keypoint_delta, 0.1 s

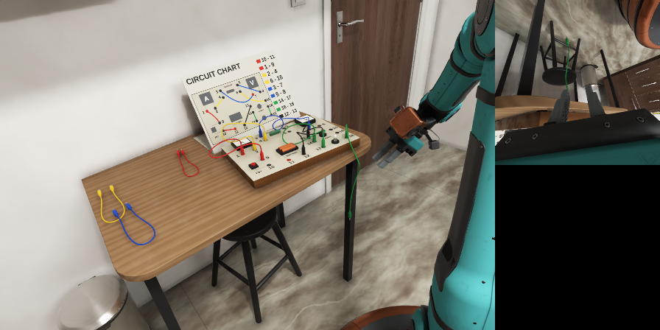R 338 548 816, -68 74 1, 5 6 -100, 30. Base. Camera 1298, -8 52 85, 99 15 0

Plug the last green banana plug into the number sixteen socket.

R508585489496489522483490522 B500500500
